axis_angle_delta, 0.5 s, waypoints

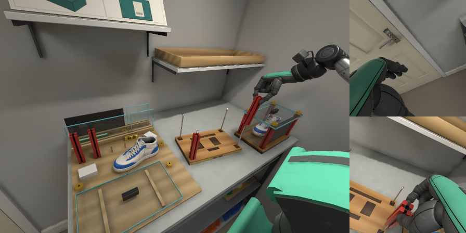R 286 -674 280, 15 18 -97, 92 -38 7, 6, tips 17 31 124, 16 61 125, 6 45 62, -10 43 56, -22 42 51. L 443 286 371, 0 0 -100, -100 0 0, 96, tips 15 12 123, 21 -106 124, 4 -106 125, -13 -107 122, -28 -104 102. Base. Head -42 26. Camera 126 -61 492, 61 -60 -52, -66 -75 9

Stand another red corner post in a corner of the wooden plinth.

right position: 0.8 0.0 -0.3; rotation: 0.15 0.99 0.01 3.0; gripper: 0.0; thumb: 0.4 3.4 -1.6; index: 0.6 -3.2 -1.7; middle: 0.0 0.0 0.1; ring: 0.0 0.0 0.0; little: 0.0 0.0 0.0
left position: 0.2 0.0 -0.1; rotation: 0.32 0.95 -0.01 0.1
base: 0.0 0.0 0.0
